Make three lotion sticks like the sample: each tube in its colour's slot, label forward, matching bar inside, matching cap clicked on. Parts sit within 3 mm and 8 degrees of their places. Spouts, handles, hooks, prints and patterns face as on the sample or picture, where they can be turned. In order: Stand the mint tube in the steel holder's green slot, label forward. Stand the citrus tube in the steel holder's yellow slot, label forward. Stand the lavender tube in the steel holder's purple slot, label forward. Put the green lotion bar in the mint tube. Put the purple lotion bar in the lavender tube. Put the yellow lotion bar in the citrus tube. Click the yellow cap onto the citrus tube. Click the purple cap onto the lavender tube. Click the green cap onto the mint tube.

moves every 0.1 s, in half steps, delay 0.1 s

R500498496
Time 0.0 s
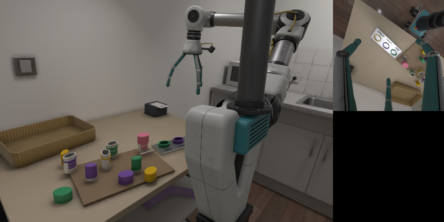C518 R529546481500600500433500425175t500404700i583548700m417548700e614478455

hold
R502498498500500502500
R504498500500498504500
R506496502502498508500
R508496504502496512500
R510496506502494516500e542538505
R510498508502492518500e548546507
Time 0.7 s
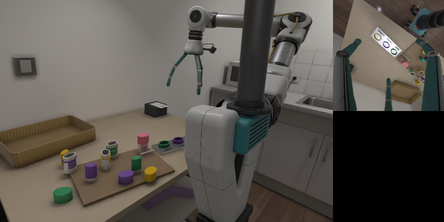C518 R530546482494600500435496424175t500404700i583548700m417548700e619482455

R510500510502492522500e554556507
R506502510502490526500e558568511
R504502508504486530500e562580513
R498502506504484532500e560590517
R490502504505480536500
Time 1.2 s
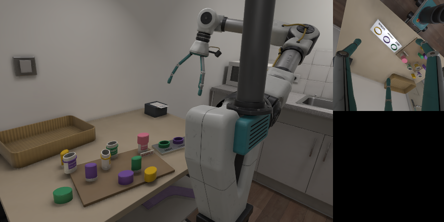C518 R530546484479598501441488420175t500404700i583548700m417548700e630494456

R480502500507478538500e548612527
R466500496509474540500e540620531
R456498489511470542500e523624536
R442492481511466544500
R428486475515462544500
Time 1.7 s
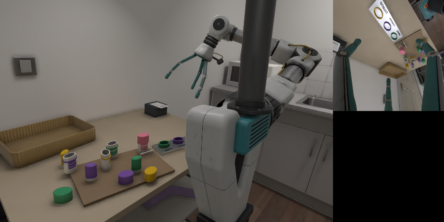C518 R523547484454589500460479411175t500404700i583548700m417548700e637516462

R417478465517460546500e475634558
R405474457521456544500e455632563
R397478448525452540500
R389496446528450532500e405612575
R383514446528450522500e389590570
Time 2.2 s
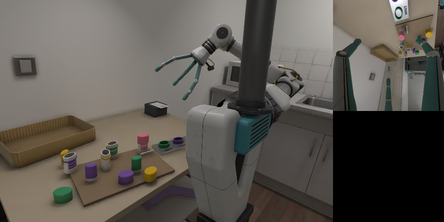C518 R506543477431572493493484402175t500404700i583548700m417548700e626543476

R379530444522454510500e381564564
R379542442508464498500e369550560
R379554444490476486500e357536554
R379560442476488474500e347520548
R383562436471496464500e343504540
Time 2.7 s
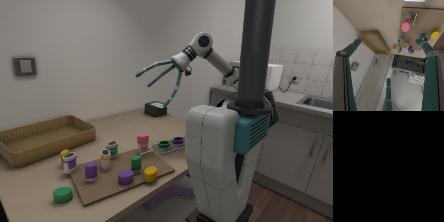C518 R483551467432571480519490402175t500404700i583548700m417548700e598553488

R389562430473500456500e340486530
R397558426481504452500e342470520
R407556427491506450500e344456508
R417552429501508448500e354444500
R429548435507510450500e360436490
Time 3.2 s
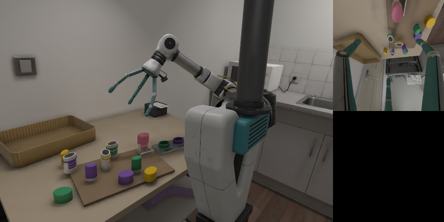C518 R463564453456584468512470405175t500404700i583548700m417548700e566547492

R439544443513510452500e372432482
R451538453519512456500e386430476
R459532461523514460500e396430470
R466526472526516466500e412432469
R474520480526516470500e422438467
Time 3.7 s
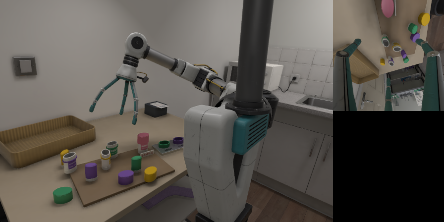C518 R454573444482596479496478403175t500404700i583548700m417548700e542533488

R480516486524514474500e438442469
R484512492522514478500e448452471
R486508494520512484500e456458473
R490504496518510488500
R494500498514506492500
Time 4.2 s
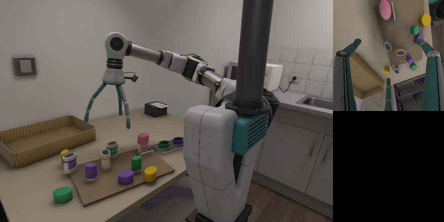C518 R451577443497600495485495401175t500404700i583548700m417548700e531523482

R498500498508504494500
hold
hold
hold
hold
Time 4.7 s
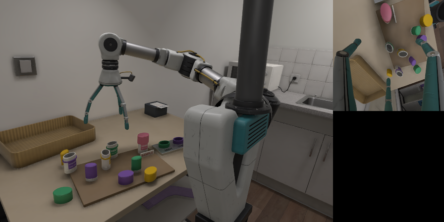C518 R450577444500600500482500402175t500404700i583548700m417548700e529522480

hold
R500496496
R500496494
hold
R500496494
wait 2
R500504496t500504500i496498500m504498500
R500512494t500510500i491495500m509495500
R500522494t500512500i490494500m510494500
R500526496t500511500i491495500m509494500
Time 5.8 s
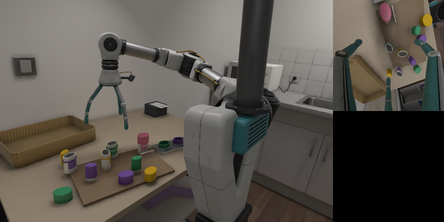C518 R450578443500600500482500402163t500412700i576544700m424544700e529523480

R500528496t500511500i491495500m510495500
R500530498t500511500i491495500m510495500
R500530496t500511500i491495500m510495500
R500530496t500511500i490494500m509494500
R500530496t500511500i490494500m509494500
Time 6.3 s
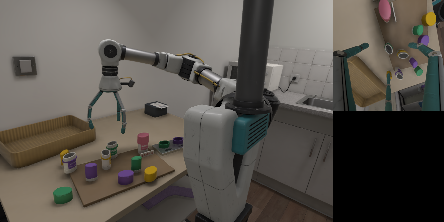C518 R450584443500600500482500402128t500430700i562536700m439535700e529526481

R500530496t500511500i490494500m510494500
R500530498t500511500i490494500m510494500
R500530498t500511500i490494500m510494500
R500530498t500511500i490494500m510494500
R500530496502500500500t500512500i490494500m510494500
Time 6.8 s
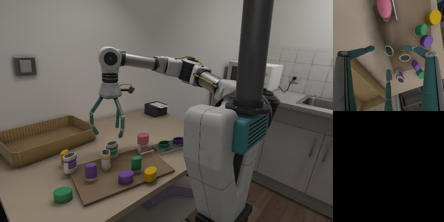C518 R450590443500600500482500402091t500449700i545526700m455526700e529529482

R500528496t500512500i490494500m510494500
R500526496t500512500i490494500m511494500
Rt500505499i494497499m506497499
Rt500519496i477487494m523487494
Rt500502500i497498500m502499500
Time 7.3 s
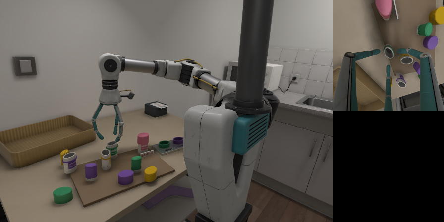C518 R450595443500600500482500402057t500465699i531518699m470517699e529531482

Rt500512498i486492497m514492497
Rt500492502i509505503m491505503
hold
hold
hold
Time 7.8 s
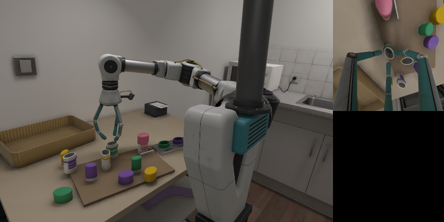C518 R450596443500600500482500402052t500467699i528516700m472516700e529531482

R500512498
R500526498
R502544498
R502554498
R502552498
